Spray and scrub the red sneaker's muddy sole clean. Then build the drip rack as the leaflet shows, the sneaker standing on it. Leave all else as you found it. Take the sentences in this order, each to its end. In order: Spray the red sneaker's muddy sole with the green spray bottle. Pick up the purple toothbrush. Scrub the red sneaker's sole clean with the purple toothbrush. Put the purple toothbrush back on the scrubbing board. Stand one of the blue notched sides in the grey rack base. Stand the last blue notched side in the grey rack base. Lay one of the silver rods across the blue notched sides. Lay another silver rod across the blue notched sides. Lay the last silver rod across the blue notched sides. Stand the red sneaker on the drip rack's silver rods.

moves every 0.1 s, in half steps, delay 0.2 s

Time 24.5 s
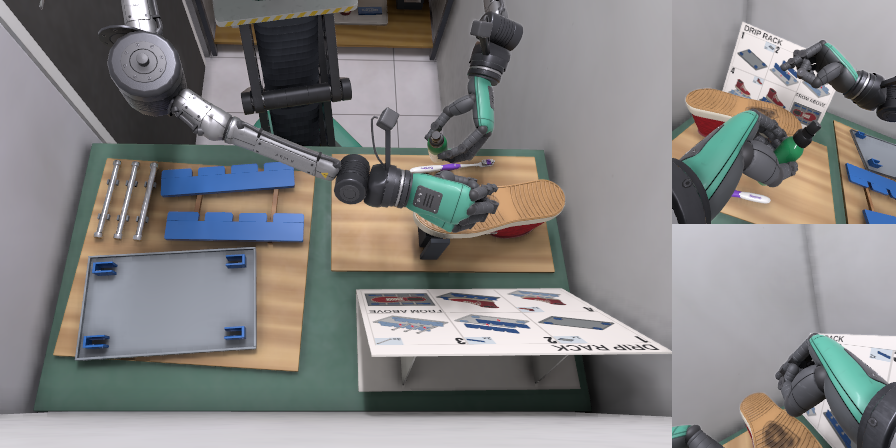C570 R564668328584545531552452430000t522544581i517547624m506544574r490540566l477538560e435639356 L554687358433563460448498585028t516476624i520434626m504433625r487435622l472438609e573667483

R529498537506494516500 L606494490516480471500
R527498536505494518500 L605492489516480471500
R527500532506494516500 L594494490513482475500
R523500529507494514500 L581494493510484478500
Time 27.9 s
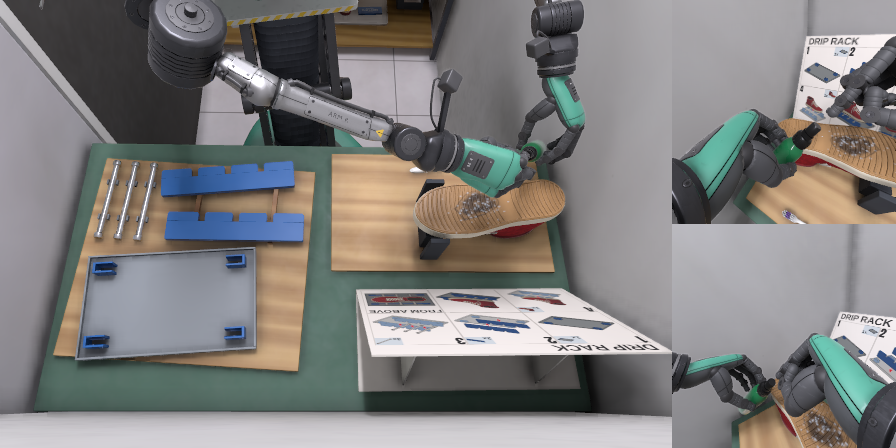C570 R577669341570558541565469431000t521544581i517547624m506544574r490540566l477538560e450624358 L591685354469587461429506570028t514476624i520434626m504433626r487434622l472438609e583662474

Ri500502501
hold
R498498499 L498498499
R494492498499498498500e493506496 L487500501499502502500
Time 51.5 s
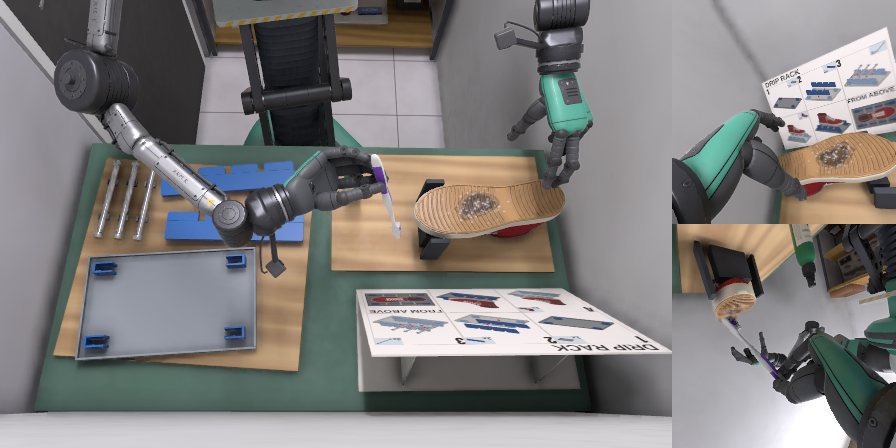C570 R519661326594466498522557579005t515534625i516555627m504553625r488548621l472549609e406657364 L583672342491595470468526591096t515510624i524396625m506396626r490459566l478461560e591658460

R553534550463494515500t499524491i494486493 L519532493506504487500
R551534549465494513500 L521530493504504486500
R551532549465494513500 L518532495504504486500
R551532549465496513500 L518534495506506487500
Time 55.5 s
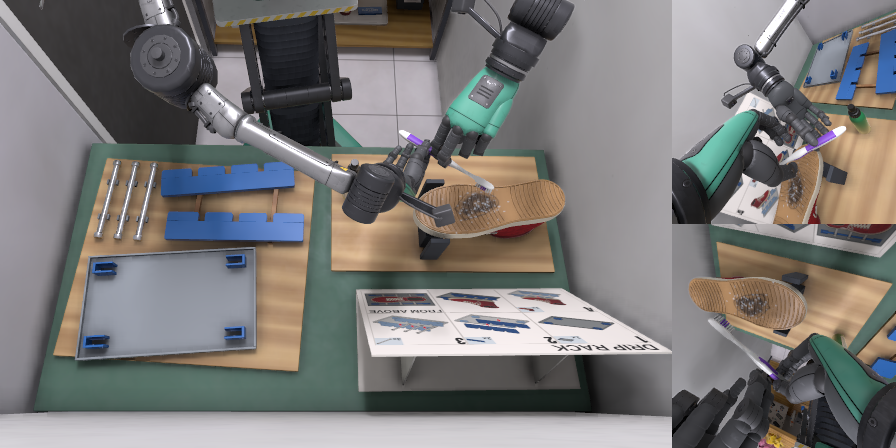C570 R539676347548516587505598480005t515533625i520554626m504554626r488549622l472549609e443639358 L547664344500599486565511576033t515477624i524429625m506429625r490460566l479461559e596649438

R500500500 L496518501497498495500t500495500i500505500m500505500
L496524501495498495500t500496500i500505500m500505500
Rr500500501 L498528499495500495500t500496500i500505500m500505500
L498526499495500496500t500496500i500505500m500505500
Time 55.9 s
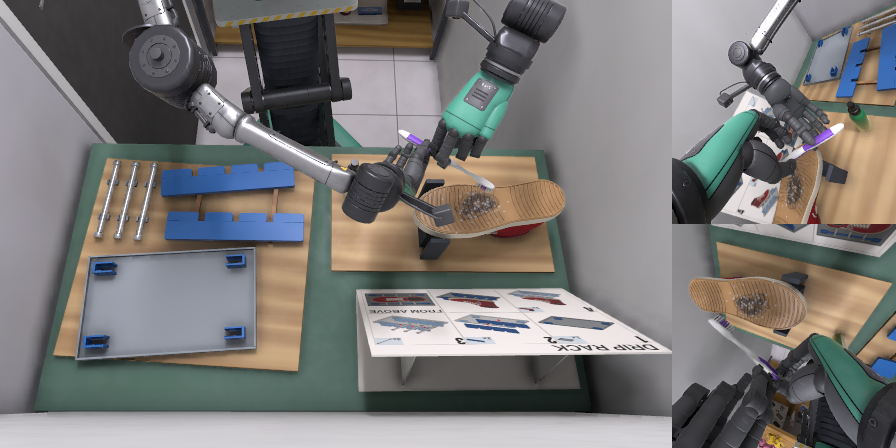C570 R539676347548516586505598480005t515533625i520554626m504554626r488549622l472549609e443639358 L547668344503599484564510576021t515471624i524435625m506435625r490460566l479461559e596650440

L498520499t500496500i500505500m500505500
L500512500t500496500i500505500m500505500
Lt500496500i500505500m500505500
L500502500501500498500t499500500i500500499m500506500
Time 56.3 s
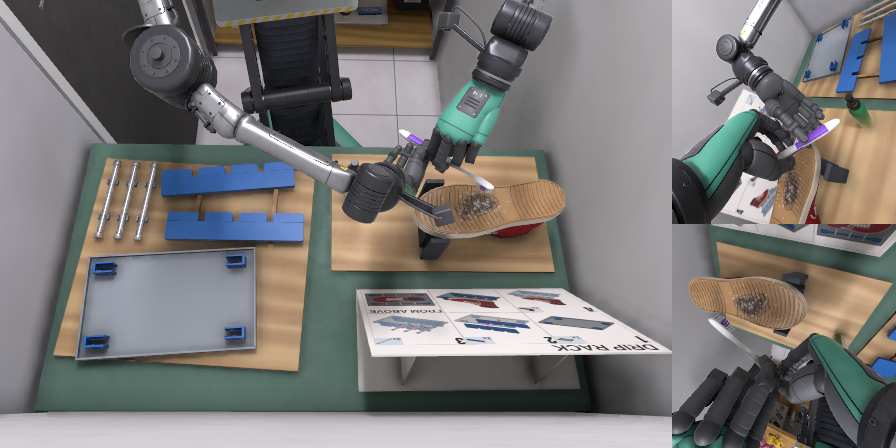C570 R539676347548516586505598480005t515534625i520554626m504554626r488549622l472549609e443639358 L546672344505598482565511576010t515467625i524441626m506441626r490460566l479461559e596650442

Lt500493498i499504498m500503498
Lt501485495i498507497m500506496r500500497l500500498
L500500500t502477491i498511496m499508494
Lt502479492m499509495r500500497l501500497
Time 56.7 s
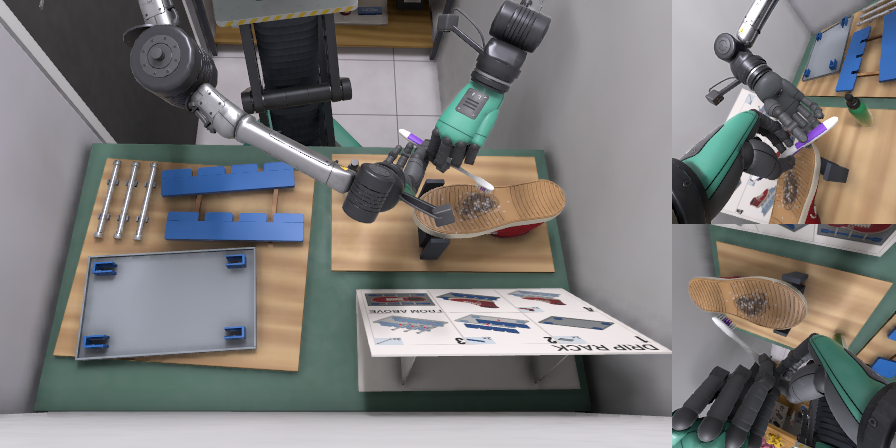C570 R539676347548516587505598480005t515534625i520555626m504554626r488548622l472549609e443639358 L546672344506598482565510576008t515466624i523442625m506443625r490460566l479461559e596650442

Rt501518494i500483493m500496498 Lm499510495r500500497l501500497
Rt500507498i500494498m500499499 Lr500500497
Rt500499500i500501500m500501500 Lr500500497l500500498
Rt500499500i500501500m500501500r500501500l500502500 Lr500500497l500500498
Rt500498500i500501500m500502500r500502500l500503500
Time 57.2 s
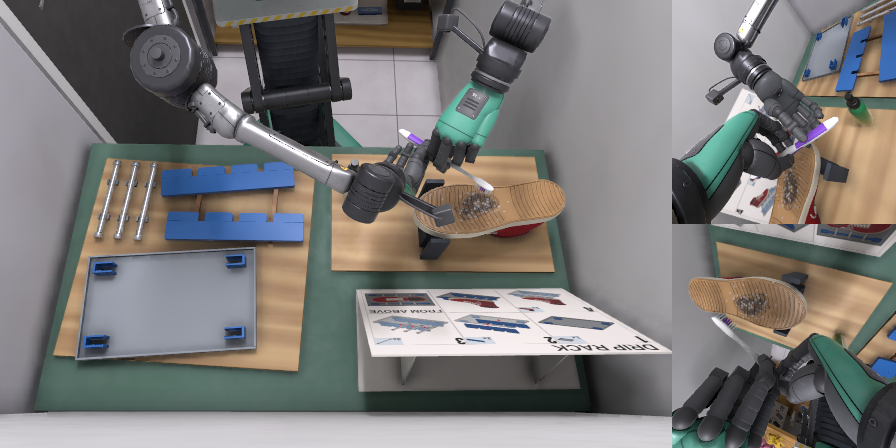C570 R539676347548516586505598480008t515532625i520556627m504555626r488549622l472549609e443639358 L546672344506598482565510576007t515464624i524442625m506443625r490460561l479461555e596651441

Rt500498500i499502500m500502500r500504500l500504500 Lr500499497l500499498
Rt500496499i499505499m500506499r500505500l500505500
Rt500492499i500513498m500510499r500514500l500516500
Rt500494499i501512499m500510499 Lm500509496r500499499l500499499
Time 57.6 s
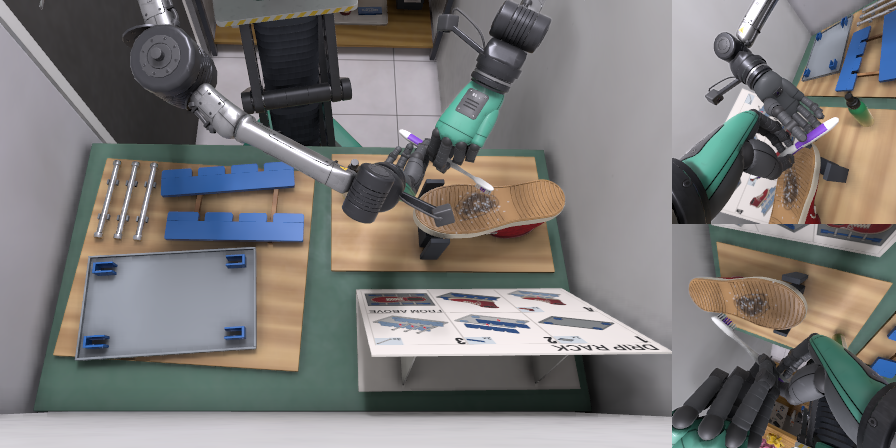C570 R539676347548516586505598480013t515530625i519559627m504558626r488552622l472553609e443639358 L547673344506598482565510576007t515464624i524442625m506443625r490460558l479460553e596651441

Rt500498500i502506499m500506500r500508499
Rr500507500l501506500
Ri501498500 Lr499499499l500499499
Rr500504500
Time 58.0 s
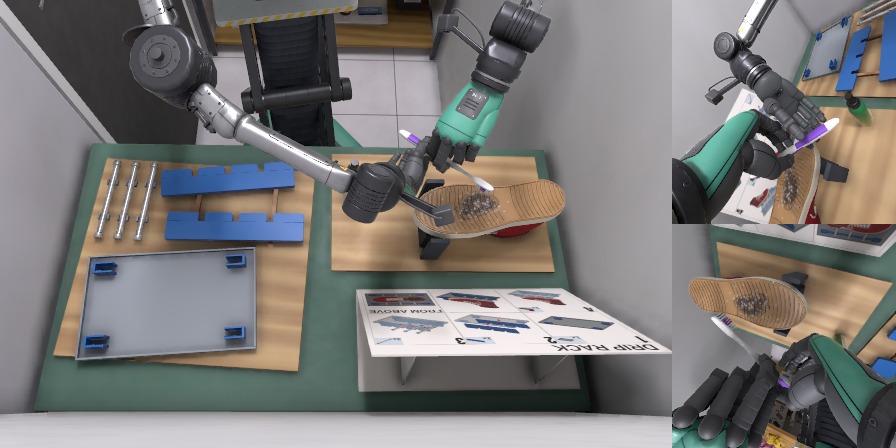C570 R539676347548516586505598480027t515525624i521568625m503567625r488564621l472568609e443639358 L547673344506598482565510576007t515464624i524442625m506443625r490459557l478459552e596651441

hold
Lr500498499
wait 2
R499500502500504500500t500505500i500495500m501496500r500495500l500495500
R499500504502508501500
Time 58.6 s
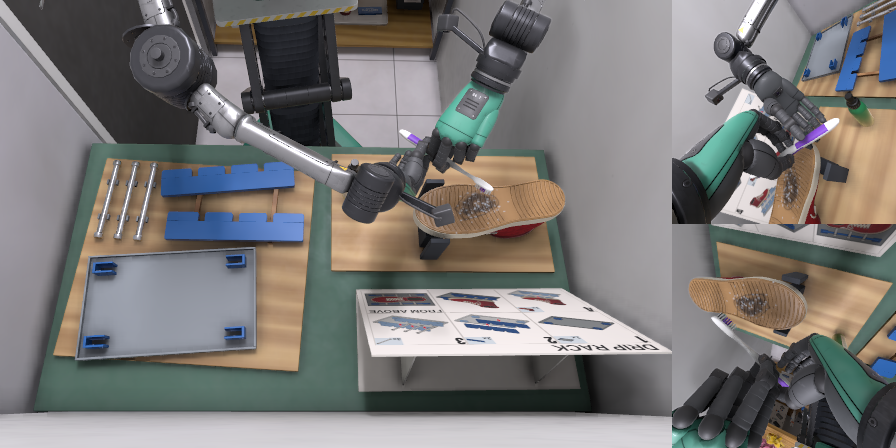C570 R539676347548516586505598480026t515526624i521567625m503567625r488568622l473570609e443639358 L547673344506598482565510576007t515464624i524442625m506443625r490457556l478458551e596651441

R498500506504514499500t500505500i500495500m500495500r500495500
R500502506504518499500t500504500i500495500m500496500r500495500l500496500
R500502506504520499500t500504500i500495500m500496500r500495500l500496500
R500502508502520499500t500504500i500495500m500495500r500495500l500496500
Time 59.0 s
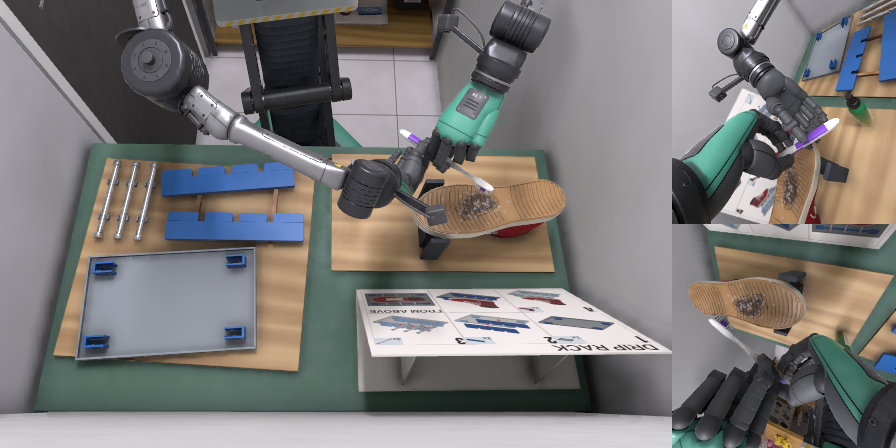C570 R539677348557513581503598481014t515532624i521561626m504561625r488561622l473564609e438641357 L547673344506598482565510576007t515464624i524442625m506443625r490457556l478458551e596651441

R500502506502516499500t500504500i500494500m500495500r500495500l500496500
R499502504502510499500t500499500i500494500m500495500r500495500l500496500
Ri500499500m500495500r500495500l500496500
R499500502500502500500m500495500r500495500l500495500
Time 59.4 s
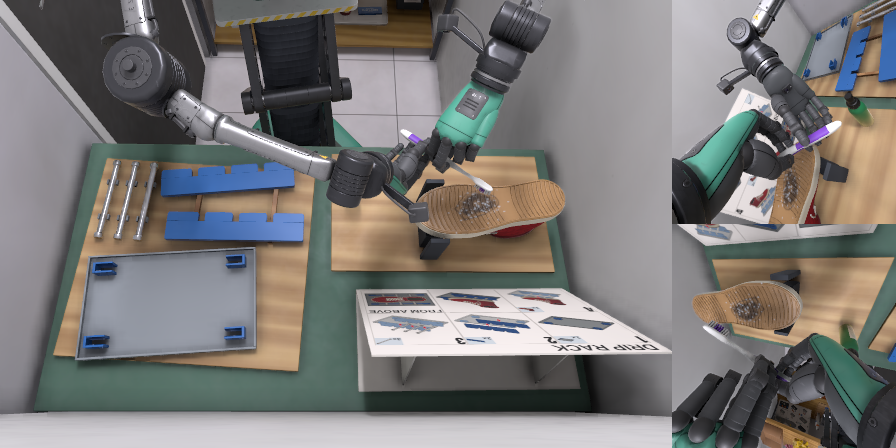C570 R540677349565512575502598483008t515533625i521557626m504557625r488556622l472559609e432644357 L546673344506598482565510576007t515464624i524443625m506443625r490457556l478458551e596651442

Rt499503499i500500499m500497500r500496500l500495500
Rt500512497i500492498m500499499r500496500l500494500
Rt501520494i499488497m500498498r500497499
Rt502525491i499486495m500496497r501496498
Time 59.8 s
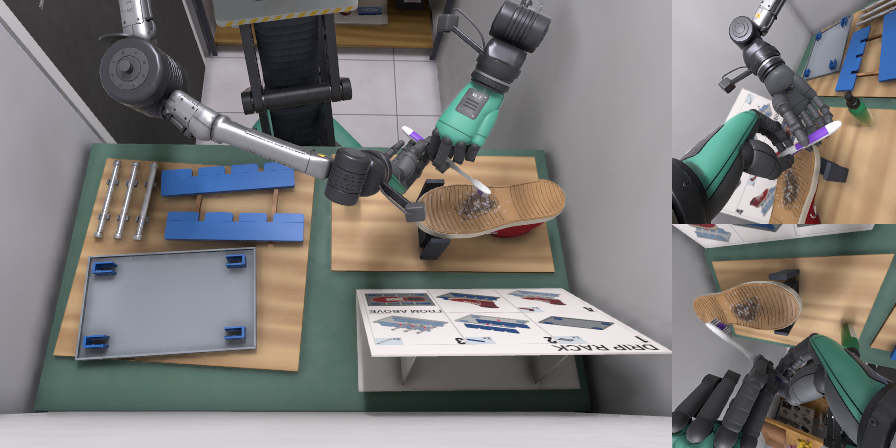C570 R540677349565512575502598483008t516532625i521555626m504554626r487552622l472553609e431644357 L546673344506598482565510576007t515464624i524443625m506442625r490457556l478458551e596651442

Rr501495498 Lt503484495i499507498m499508497
Rt501524491m501495497l500499500 Lt501495499i500502500m500503499
Ri499487495m501495498r501496498 Lt500501500i500499500m500499500
Lt500501500
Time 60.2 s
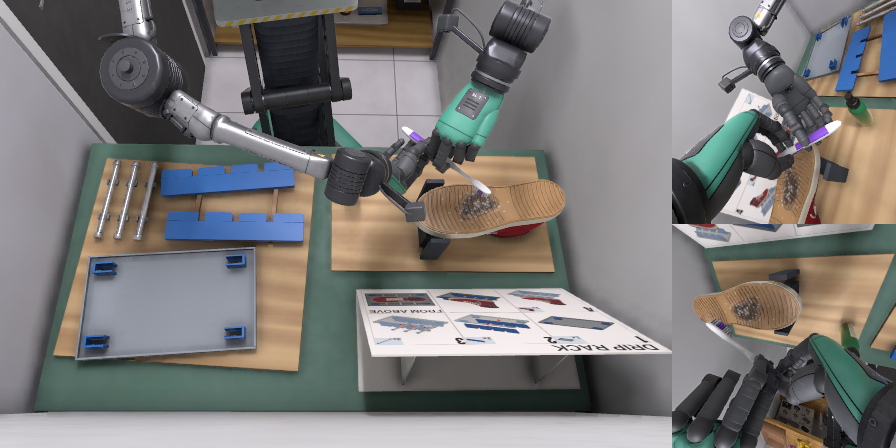C570 R540677349565512575502598483005t516533625i522554626m504553625r487551622l472550609e431644357 L547673344506598482565510576008t515466625i524443625m506442626r490457556l478458551e596651442

Lt500501499i500498499m500498499
Lt500501500i500497500m500497500
Lt500505499i500494500m500493500r500501501l500501501
Ri497486494 Lt500510500i500489501m500489500r500501502
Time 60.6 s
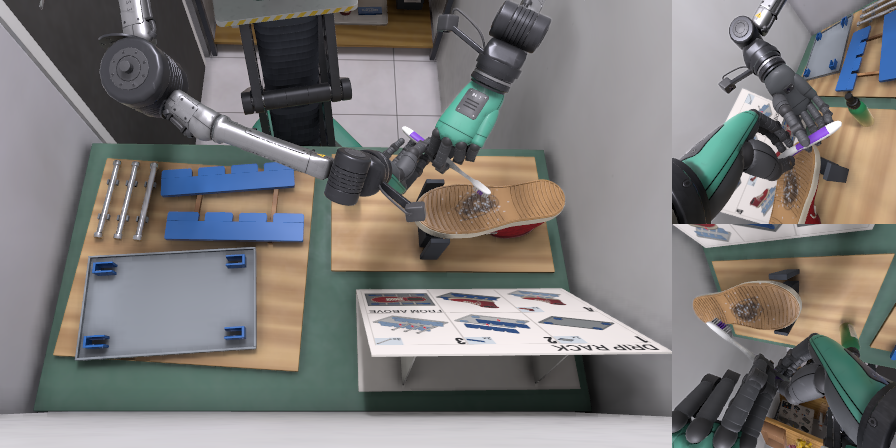C570 R540677349565512575502598483005t516533625i522554626m505553625r488552622l472550609e431644357 L547673344506598482565510576012t514468624i524441625m506440625r490457556l478458551e596651441

Lt501508500r500502506l501502505
Lm500495500r500501504l501501503
R500498500 Lr500502507l501501506
Ri501484494m500496498r500499499 Lt500501500r500501505l500501504
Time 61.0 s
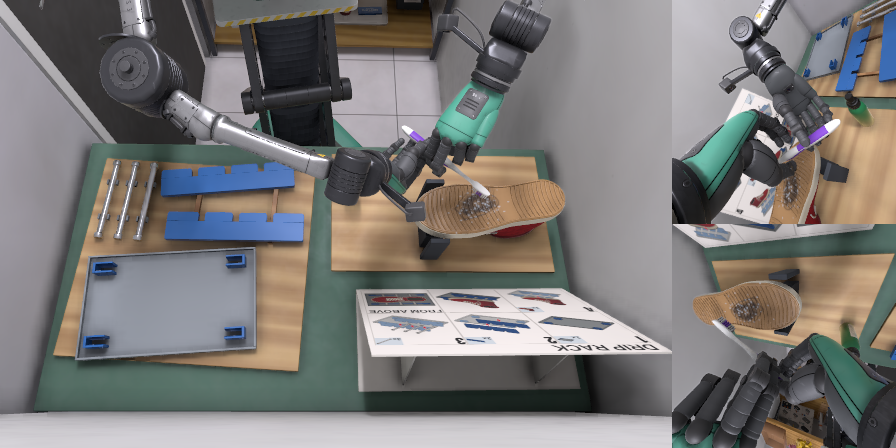C570 R540677349565512575502599483005t516534624i519555626m505553625r488550621l472550609e431644357 L547673344506598482565510576031t515476624i524430626m506430625r490459560l478460555e596651441

Lr500501505l500501504
Lr500500502
hold
hold
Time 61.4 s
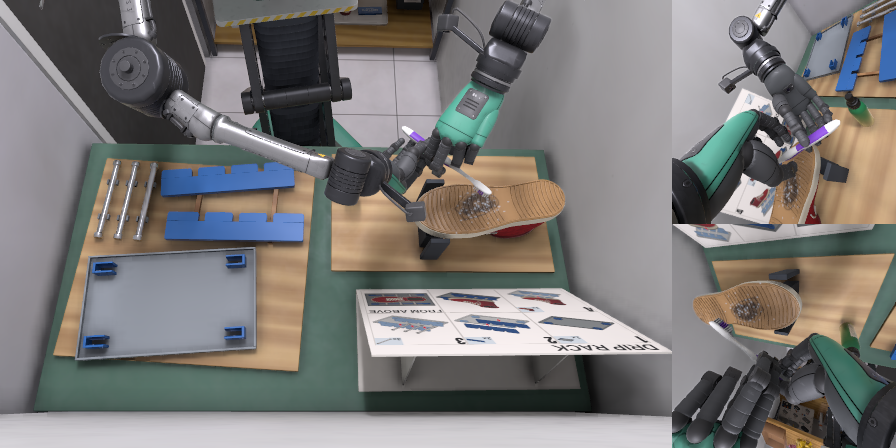C570 R540677349565512575502599483005t516533625i523554626m504554625r488552622l472550609e431644357 L547673344506598482565510576032t515477624i524430626m506430625r490460566l478461559e596651441

L499490502t500506500i500494500m500494500
R500500500 L501480504t500511500i500489500m500489500
R502500501502504501500 L508468502499496502500t500516500i500484500m500484500
R504502501504508501500 L520462501501490504500t500518500i500483500m500483500
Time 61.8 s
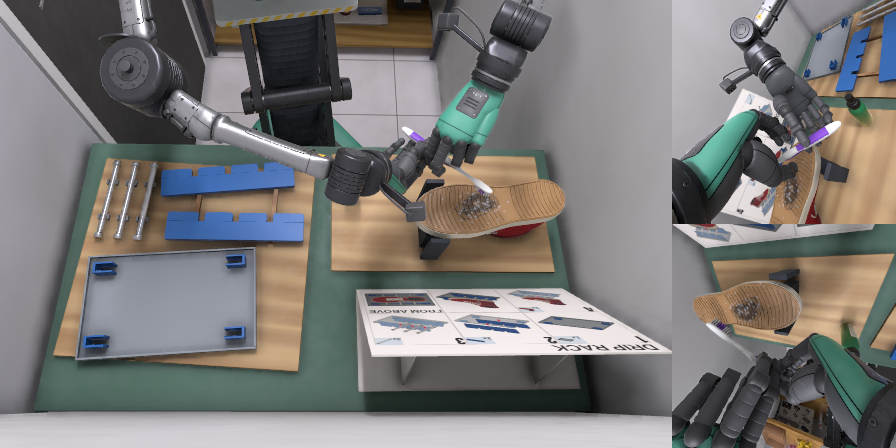C570 R540677349566512575502599483005t516533625i523554626m504554625r488552622l472550609e431644357 L547670344506598482565510576046t515484624i524422626m506422625r490460566l478461559e596650441

R508502500506514500500 L540464496500482508500t500518500i500482500m500482500
R514504502508518500500 L558472493499474510500t500518500i500484500m500482500
R519504505510524501500 L573486489501468513500t500513499i499491500m500487500
R523504506510528501500 L582498487501464513500i499494499
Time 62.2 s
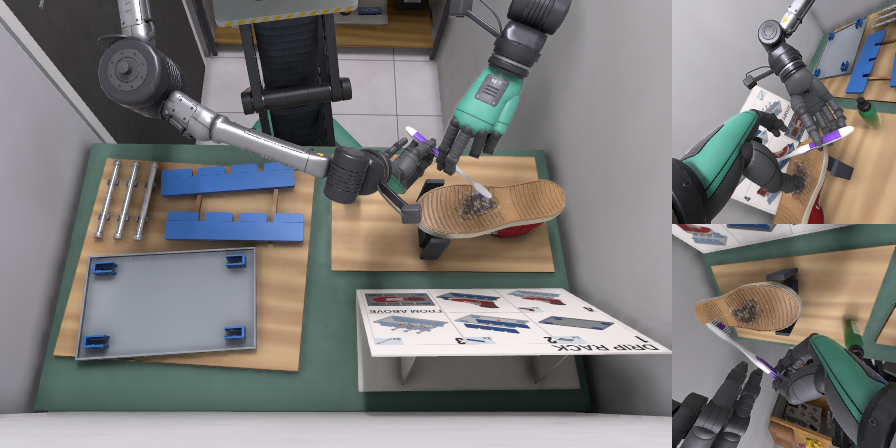C570 R542677349572509569500599487005t516533625i523554626m504554625r488552622l472550609e430645357 L554664343503598482554513583086t515503625i524402626m506403626r490460566l478461559e598646444

R530504512512530501500 L584516488501462513500
R540506519514532502500 L582534489499462512500
R551506526515532504500 L576552494499462512500e490522530
R558506530517532505500 L573566497499462512500
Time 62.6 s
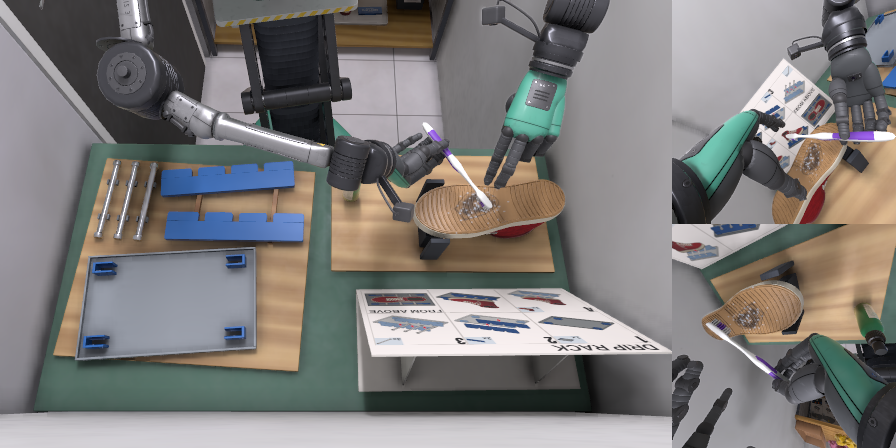C570 R549678350585504553497600496005t516533625i523554626m504554625r488552622l472550609e429647358 L571667341498598483529517594096t515510624i523396625m506396626r490460566l478461559e599644451

R563504534518534503500t500523492i497484493 L571574497499462512500
R563504536516534502500e533490501 L571574499501462511500
R555502534515530504500 L563568498499466510500
R548502528514526504500 L554558498500470508500
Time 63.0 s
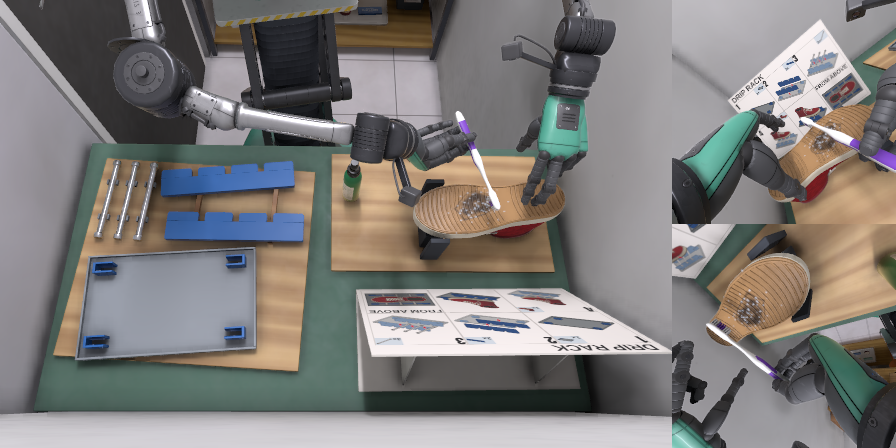C570 R562680356595501531496599509005t516533625i522554626m504553625r488552622l472550609e435647359 L586681340493598481501519598096t515510623i523396625m506396626r490460566l478461559e595651455

R536502520510520503500 L540542498500478506500
R522502512506512502500 L525526499499486504500
R509500505504506501500 L511512499
L502504501500498500500
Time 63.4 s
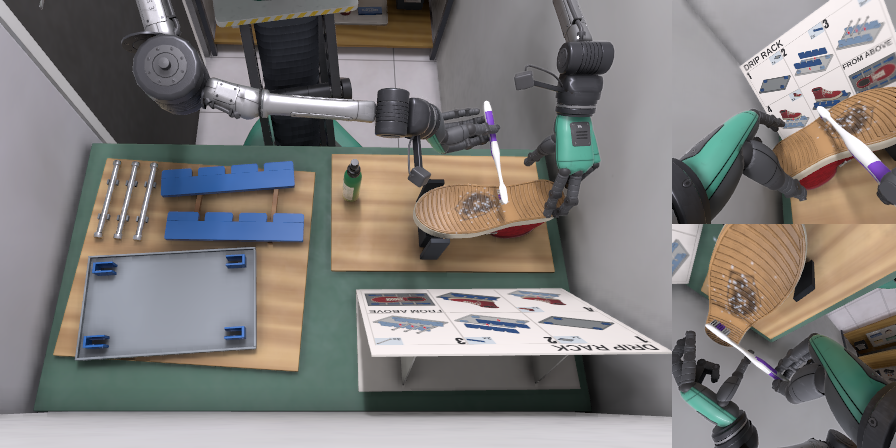C570 R570680360598501517495598517005t516533625i522554626m504553625r488552622l472550609e441645359 L595690339491597479483519597096t515510623i523396625m506396626r490460566l478461559e593656456

hold
hold
hold
R501502502 L498504499
R502504501 L499508498
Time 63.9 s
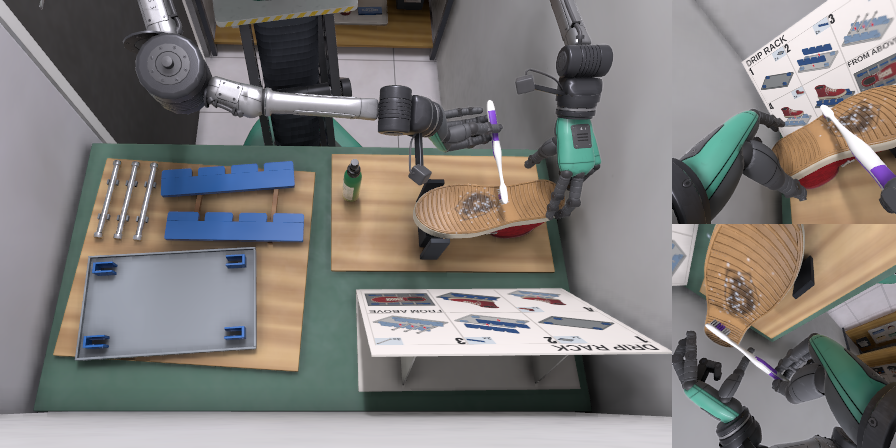C570 R571680360599502516495598518005t516533625i522554626m504553625r488552622l472550609e442644359 L596691339491597479482519597096t515510623i523396625m506396626r490460566l478461559e593656457

R504506501 L500518494501502498500
R504508501 L500524492
R504510501 L499528489502502501500
R504510499 L498528491502502501500
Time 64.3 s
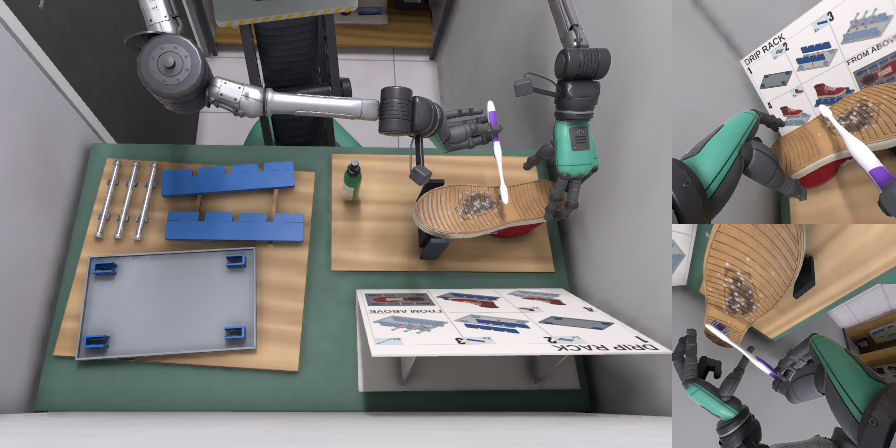C570 R571681361599502517495598518005t516533625i522554626m504553625r488552622l472550609e443645360 L596694338491598480483519597096t515510623i523396625m506396626r490460566l478461559e592657455

R504508501 L500522494
R502506501499500502500 L499514496
hold
hold
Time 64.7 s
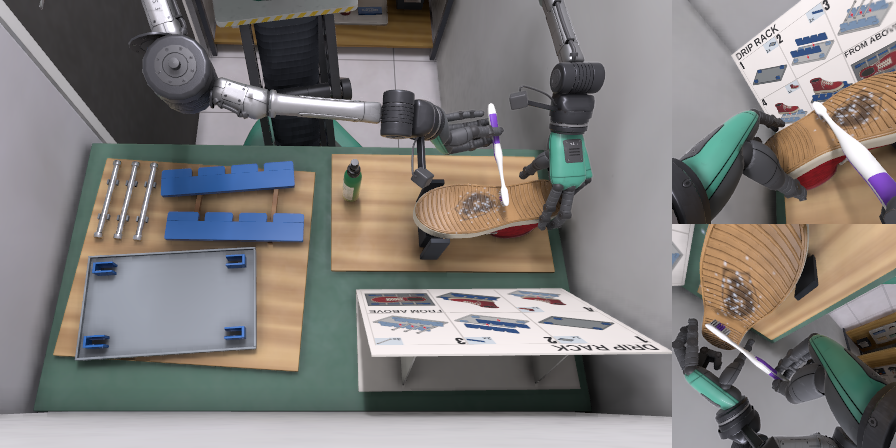C570 R572683361599502516495598518005t516533625i522554626m504553625r488552622l472550609e444646360 L595699337491598481484518597096t515510623i523396625m506396626r490460566l478461559e591659453

L500500500
hold
Ri498483493m500497499 Lt500494501i500502501m500502500
Lt500492501i500505501m500504500
Lm500504500
Lt500495500i501503500m500504500
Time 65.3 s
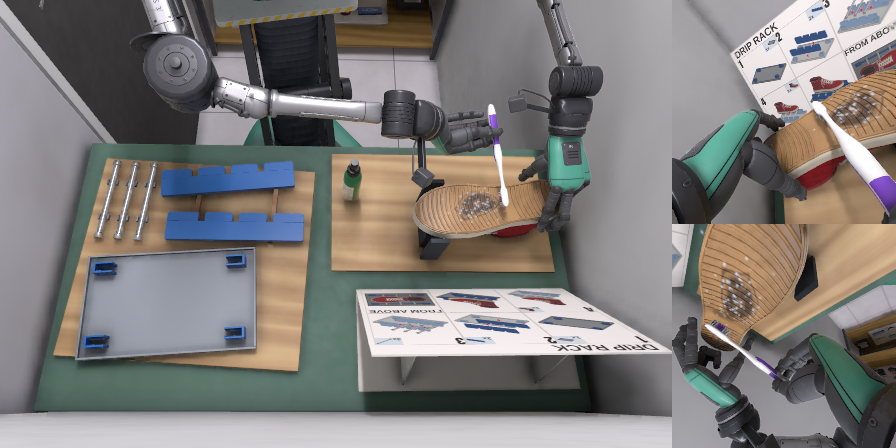C570 R572683361599502516495598518005t516532625i524553626m504554625r488553622l472550609e444646360 L596700336491598481484518597095t515508624i523397625m506397626r490460566l478461559e591659453

Lt500496500i501503500m500504500
Lt500496500m500504500
Ri493486493 Lt500496500i500503500m500505500
Lt500495500i500503499m500505500
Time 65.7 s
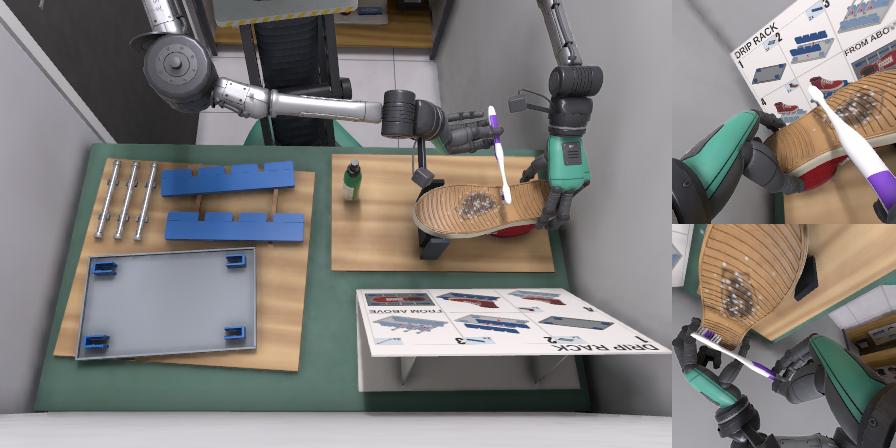C570 R572683361599502516495598518006t516531625i526550625m504553625r488553622l472550609e444646360 L596700336491598481484518597083t515500625i524403626m506402625r490460566l478461559e591659453

Lm500505500
Rt504525491i502487495 Lt500501500i500503500m500505500
Lt500499500i500501500m500500499
Lt500492501i500504501m500503500r500500499
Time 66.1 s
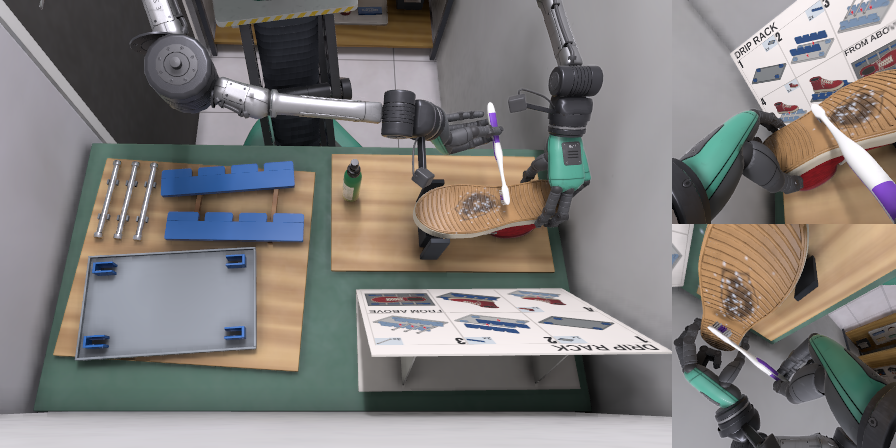C570 R572683361599502516495598518006t514532625i518553626m504553625r488551621l472550609e444646360 L596700336491598481484518597076t515498624i524406625m506407625r490460566l478461559e591659453

Ri499483493r500499500 Lt500483500i499506501m500505500r500500497l501500497
L500498500500502500500t501480500i499508501m500508500
Li499509500r500500497
Rt501524491i495483492r501495498 Li500510500m500509499r500500497l501499497
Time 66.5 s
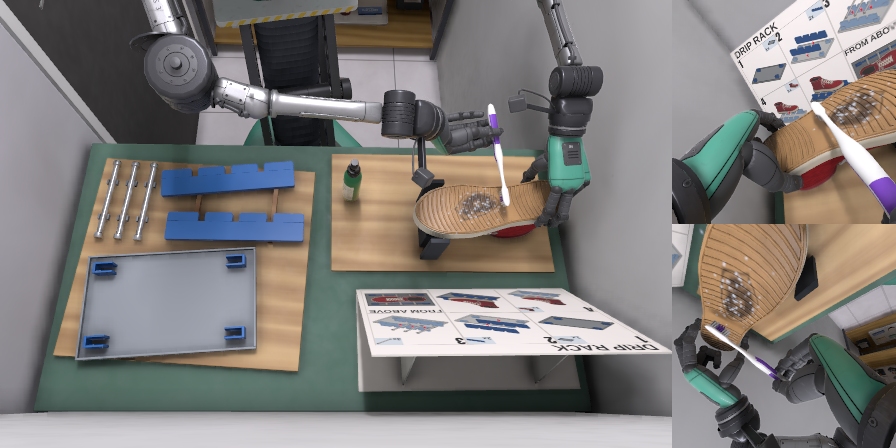C570 R572683361599502516495598518005t516533625i524553626m504554625r488553622l472550609e444646360 L596700336491598481484518597073t515496625i524407626m506408625r490460564l479461558e591659453

hold
Li500508501r500500497
R499498502t504524491i503486494r500499500 Lm500507500r500500497l500500498
hold
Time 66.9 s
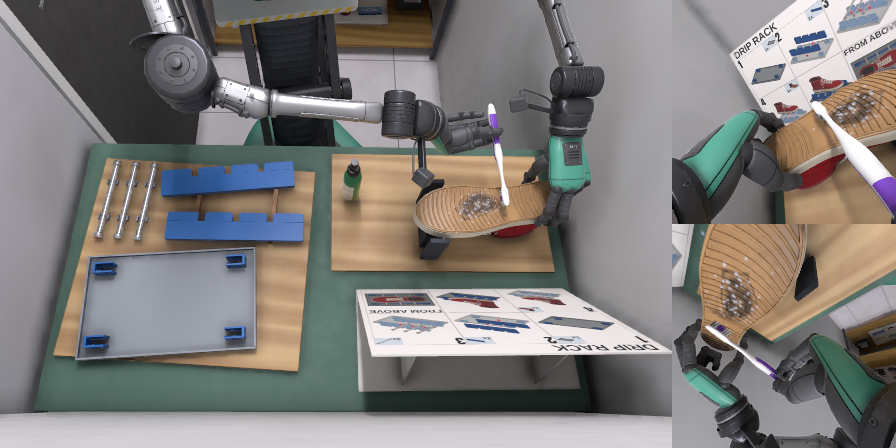C570 R572684361599503516495598518005t514533625i516554626m504553625r488550621l472550609e444646360 L596700336491598481485518597070t515494625i524409625m506409625r490460561l479460554e591659453

hold
Ri501483493r500498499 L498498501t500484499r500499498l500499498
hold
L498498501
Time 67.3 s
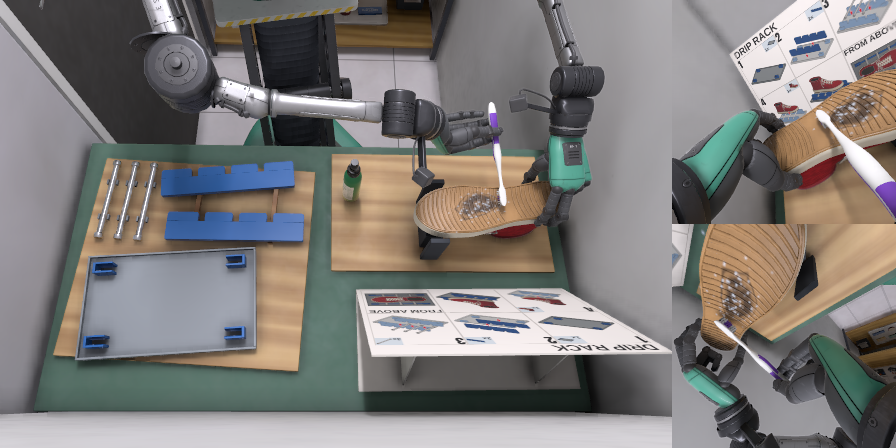C570 R572683361599503516495598518005t516534625i519555626m504554625r488551622l472550609e444646360 L596700336491598481485518597070t515494625i524409626m506409625r490460558l479460553e591659453

Lr499499499l500499499
hold
hold
R499512502t503530487i503478490m500494497 Lt501484499r500498500
R498526501501500498500t503532486i503477490
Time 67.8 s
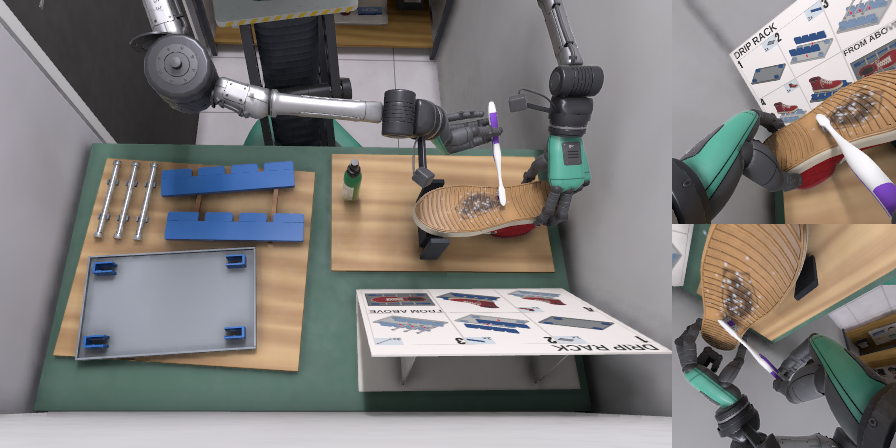C570 R572683361599503516495598518005t515534625i517555626m504553625r488550621l472550609e444646360 L595700336491598481485518597070t515494625i524409626m506409625r490459556l478458551e591659453

R498536501t503534485i502475489m501493497l500499500
R498538501t504534485r500497499
R499536502
R499530504i499478489r501494497
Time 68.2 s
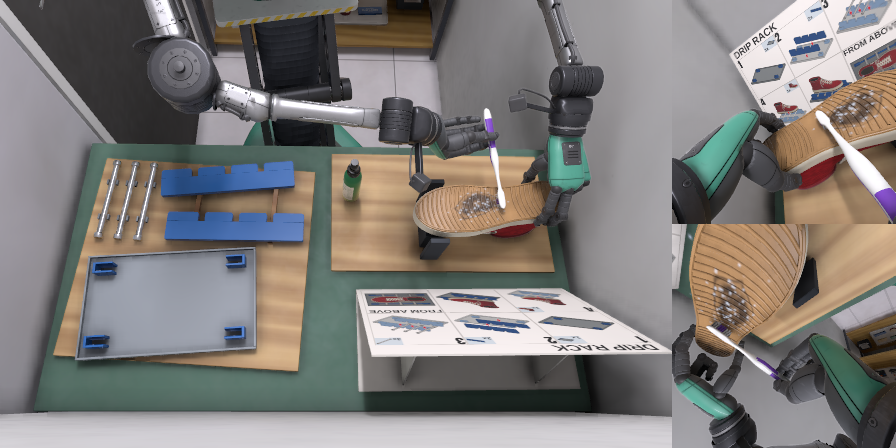C570 R572690361599502517495598518005t514533625i520553626m505554626r487553623l472549609e444650362 L595700336491598481485518597070t515494625i524409626m506409625r490457556l478458551e591659453

R494518521
R491506533
R494500509t507536484i499481491
R499498473
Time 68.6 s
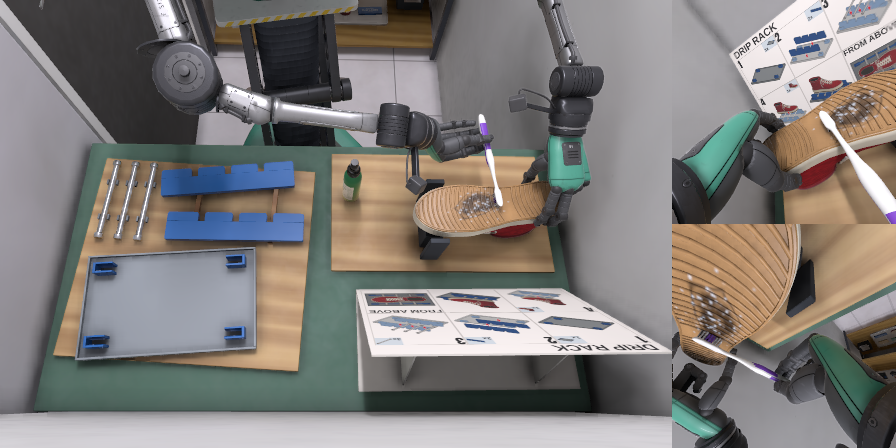C570 R571694365599502516495598518005t513532625i521551625m505553626r487554623l472549609e443651363 L595700336491598481485518597070t515494625i524409626m506409625r490457556l478458551e591659453

R501500451
R502498453t509536484
R495500488
R486500527
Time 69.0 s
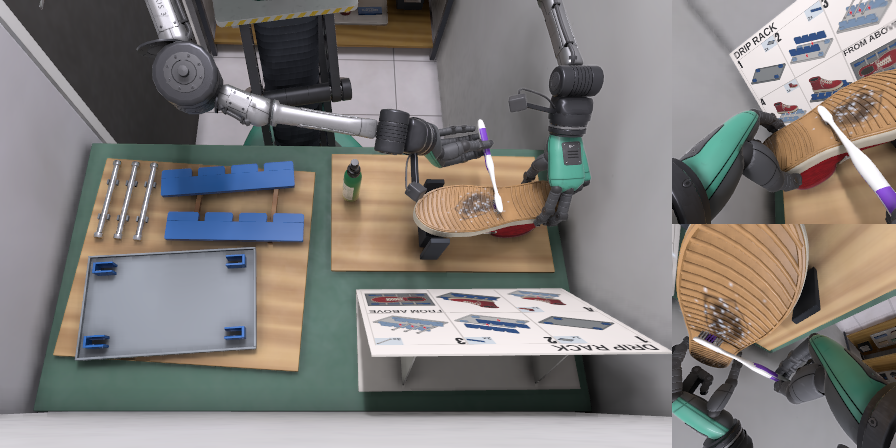C570 R572694357599502517495598518005t513532625i520552626m505553626r487554623l472549609e444652364 L596700336491598481485518597070t515494625i524408626m506409625r490457556l478458551e591659453

R483500547
R484500545
R491500510
R497500472
